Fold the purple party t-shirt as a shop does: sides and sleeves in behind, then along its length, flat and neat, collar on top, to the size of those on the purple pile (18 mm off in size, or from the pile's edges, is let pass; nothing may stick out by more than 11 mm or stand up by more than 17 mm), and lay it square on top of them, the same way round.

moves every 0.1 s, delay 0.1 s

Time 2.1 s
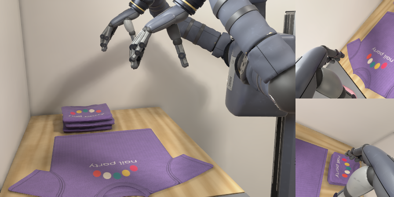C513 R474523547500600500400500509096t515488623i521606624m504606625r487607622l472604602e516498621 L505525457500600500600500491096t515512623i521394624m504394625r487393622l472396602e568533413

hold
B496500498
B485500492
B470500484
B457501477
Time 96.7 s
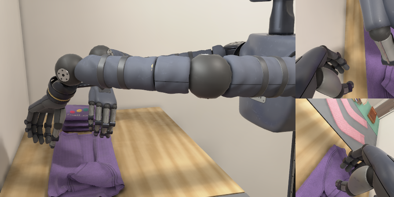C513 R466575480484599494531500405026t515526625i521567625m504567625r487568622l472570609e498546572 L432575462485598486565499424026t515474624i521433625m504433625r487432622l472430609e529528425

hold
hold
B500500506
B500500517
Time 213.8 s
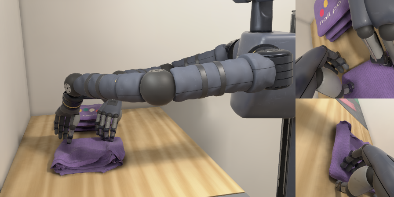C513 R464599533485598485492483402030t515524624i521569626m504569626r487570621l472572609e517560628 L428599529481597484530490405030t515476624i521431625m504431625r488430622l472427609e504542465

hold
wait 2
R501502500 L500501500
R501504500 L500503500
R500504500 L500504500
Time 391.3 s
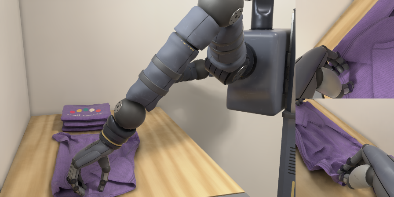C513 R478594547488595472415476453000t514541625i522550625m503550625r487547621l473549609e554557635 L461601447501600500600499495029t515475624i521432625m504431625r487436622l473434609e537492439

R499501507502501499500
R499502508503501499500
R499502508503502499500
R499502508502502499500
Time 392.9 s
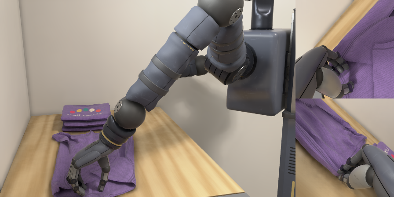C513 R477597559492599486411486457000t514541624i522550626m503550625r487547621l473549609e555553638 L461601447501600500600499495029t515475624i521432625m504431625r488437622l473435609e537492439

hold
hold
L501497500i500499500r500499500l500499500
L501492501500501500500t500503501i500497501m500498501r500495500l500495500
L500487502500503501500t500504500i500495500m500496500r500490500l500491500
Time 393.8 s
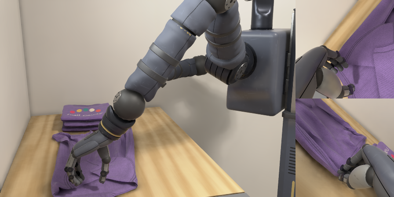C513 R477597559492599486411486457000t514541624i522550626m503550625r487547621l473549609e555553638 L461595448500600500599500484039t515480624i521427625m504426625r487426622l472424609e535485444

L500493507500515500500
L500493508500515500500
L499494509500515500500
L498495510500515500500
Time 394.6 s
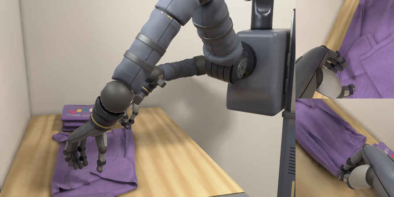C513 R477597559492599486411486457000t514541624i522550626m503550625r487547621l473549609e555553638 L460590456500600500582500442039t515480624i521427625m504426625r487425622l472424609e526480452

L498497515500515500500
L498498516500515500500
L499499516500515500500
L499499516500513500500
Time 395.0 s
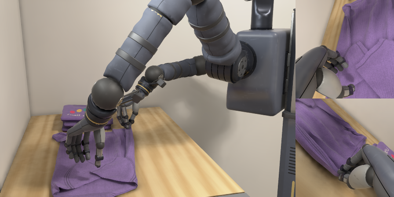C513 R477597559492599486411486457000t514541624i522550626m503550625r487547621l473549609e555553638 L460588463500600500566500425039t515480624i521427625m504426625r487425622l472424609e523480454

L499499514500511500500
L499499510500508500500
L499500507500505500500
L500500504500503500500
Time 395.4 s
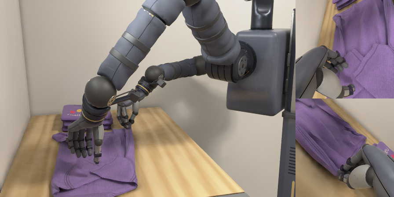C513 R477597559492599486411486457000t514541624i522550626m503550625r487547621l473549609e555553638 L459588468500600500555500416039t515480624i521427625m504426625r487425622l472424609e520481455

hold
hold
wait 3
R500500501
R501500503501501500500e500495502 L498500503 B500500502
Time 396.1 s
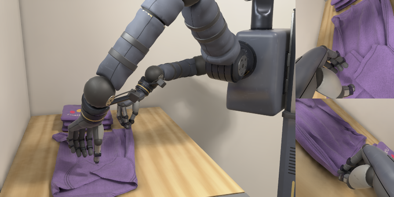C513 R477597559492599486411486457000t514541624i522550626m503550625r487547621l473549609e555553638 L459588468500600500553500415039t515480624i521427625m504426625r487425622l472424609e519481456

R501500505 L497500505500501500500 B500500507
R501500504500501500500 L498500504 B500500511
R500500502 L499500502 B500500512
R500500502 L499500503 B500500508
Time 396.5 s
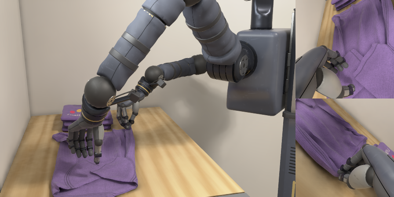C513 R477597558492599486411487456000t514541624i522550626m503550625r487547621l473549609e554551638 L460588467500600500554500416039t515481624i521427625m504426625r487425622l472424609e520481455

R501500505500501500500 L498499506500501500500
R501500508500502500500 L496499509500502500500 B500500501
R501499508500502500500 L496500509500502500500 B500500502
R501499506 L497500507 B500500504
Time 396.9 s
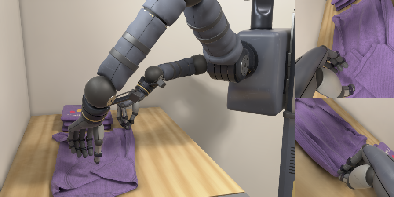C513 R477597559492599486411487457000t514541624i522550626m503550625r487547621l473549609e553552639 L459588468500600500554500416039t515481624i521427625m504426625r487425622l472424609e520481454

R501500504500501500500 L498500504500501500500 B500500506
R501500504 L498500504 B500500508
R501500505500501500500 L498500506500501500500 B500500509
R501500506500502500500 L497500508500502500500 B500500510
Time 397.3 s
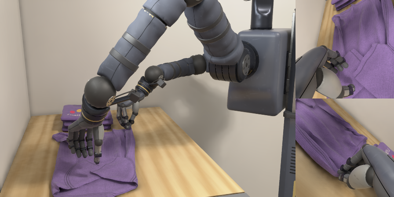C513 R477597559492599486411487456000t514541624i522550626m503550625r487547621l473549609e553552640 L459588467500600500554500416039t515481624i521427625m504426625r487425622l472424609e521481453

R501500508500502500500 L496499509 B500500511
R502500509500502500500 L495499510500502500500 B500500513
R502500510500502500500 L494500511500502500500 B500500514
R502500511500502500500 L494500513501502500500 B500500514
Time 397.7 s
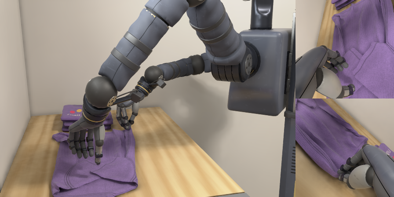C513 R477597557492599486411487456000t514541624i522550626m503550625r487547621l473549609e551552640 L460588466500600500554500416039t515481624i521427625m504426625r487425622l472424609e522481452

R502500512500503500500 L493500514501503500500 B500500515
R502500513500503500500 L493500514500503501500 B500500516
R502500513500503499500 L492499515500503501500 B500500517
R502500514500503499500 L492499516500503500500 B500500517
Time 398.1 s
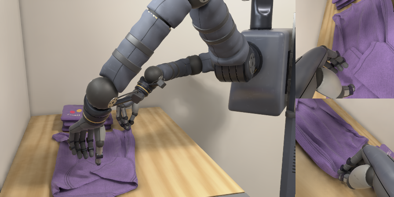C513 R477597557492599486412487455000t514541624i522550626m503550625r487547621l473549609e548552641 L460588465500600500555500417039t515481624i521427625m504426625r487425622l472424609e523482449

R502500514500503500500 L492500517500503500500 B500500518
R502500515500504500500 L492500518500503500500 B500500518
R503500516500504500500 L491500518500504500500 B500500518
R503500516500503500500e507497512 L491499518500504500500 B500500517
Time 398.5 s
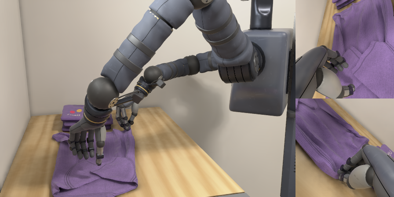C513 R477597556493599486411487455000t514541624i522550626m503550625r487547621l473549609e546553642 L461588465500600500555500417039t515481624i521427625m504426625r487425622l472424609e525483447

R502500516500504500500 L491500519500504500500 B500500517
R502499516500504500500 L491500518500503500500 B500500517
R502500515500503500500 L491500517500503500500 B500500517
R502500515500503500500 L492499517500503501500 B500500517
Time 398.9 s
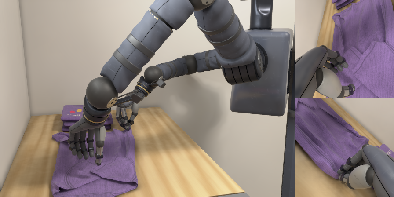C513 R477597557492599486411487455000t514541624i522550626m503550625r487547621l473549609e543552644 L460588465500600500555500417039t515481624i521427625m504426625r487425622l472424609e525483446

R503500515500503500500 L492499517500503501500 B500500516
R503500515500503500500 L492500517500504500500 B500500514
R502500514500503500500 L492500517500504500500 B500500513
R501500514500504500500 L492500516500503500500 B500500512
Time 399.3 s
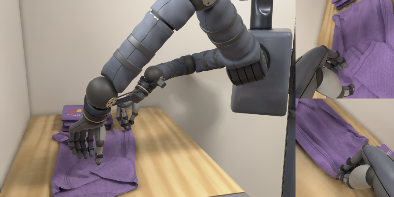C513 R477597557492599486412487455000t514541624i522550626m503550625r487547621l473549609e542553646 L460588466500600500554500416039t515481624i521427625m504426625r487425622l472424609e526484445

R502499512500503500500 L493500514500502500500 B500500512
R502499511500502500500 L494499512501502500500 B500500510
R502500510500502500500 L495499511501502500500 B500500509
R501500509500502500500 L495500511500502500500 B500500507
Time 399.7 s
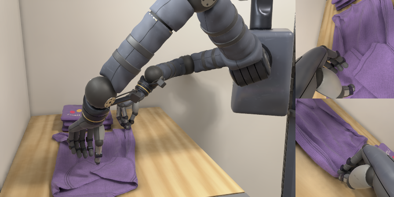C513 R477597558492599486411486456000t514541624i522550626m503550625r487547621l473549609e541553647 L460588467500600500554500416039t515481624i521427625m504426625r487425622l472424609e525484444

R501500508500502500500 L495500509500502500500 B500500506
R501500507500502500500 L496499508 B500500504
R501500505 L498500506500501500500 B500500503
R501500504 L498500505
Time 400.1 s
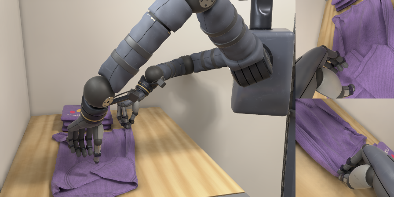C513 R477597559492599486411486457000t514541624i522550626m503550625r487547621l473549609e541553648 L459588468500600500554500416039t515481624i521427625m504426625r487425622l472424609e525485445

R501500504500501500500 L498500504500501501500
Re500495502 L499500503
R500500502 L500500502
hold
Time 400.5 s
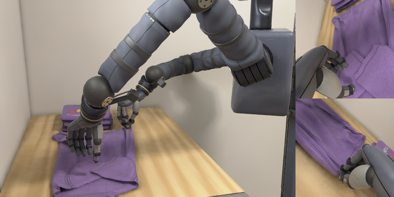C513 R477597560492599486410486458000t514541624i522550626m503550625r487547621l473549609e541553649 L458588469499600500553500415039t515481624i521427625m504426625r487425622l472424609e524485445

hold
hold
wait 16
L501501501t500506500i500493500m500494500r500494500l500494500
L502502501500501500500m500493500
